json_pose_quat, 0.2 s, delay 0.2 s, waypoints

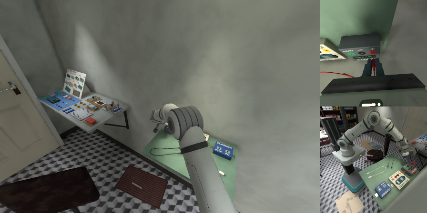R 738 334 89, 68 -20 -71, 27 96 -1, 11. Base. Camera 8 191 696, 82 23 -53, 28 -96 1
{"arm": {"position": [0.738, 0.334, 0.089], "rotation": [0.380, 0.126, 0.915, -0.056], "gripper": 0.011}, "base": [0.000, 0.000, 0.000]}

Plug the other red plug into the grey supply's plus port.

{"arm": {"position": [0.738, 0.333, 0.078], "rotation": [0.380, 0.126, 0.915, -0.055], "gripper": 0.000}}
